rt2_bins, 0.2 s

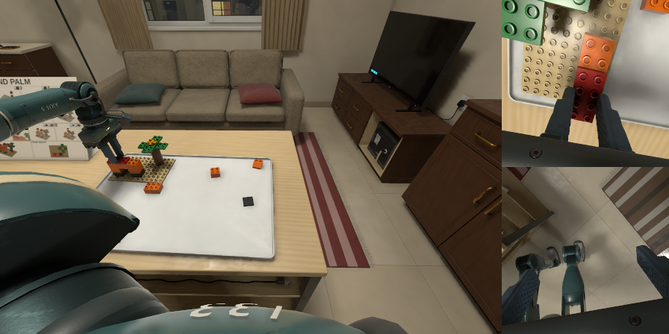R 390 -281 272, 0 0 -100, 0 -100 0, 110. L 321 688 86, 2 0 -100, -90 -44 -2, 25. Base. Head 31 41. Camera 100 40 494, 65 39 -65, 51 -86 0

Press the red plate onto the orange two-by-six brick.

0 128 128 128 128 128 128 0 128 128 127 128 128 128 255 128 128 128 128 128
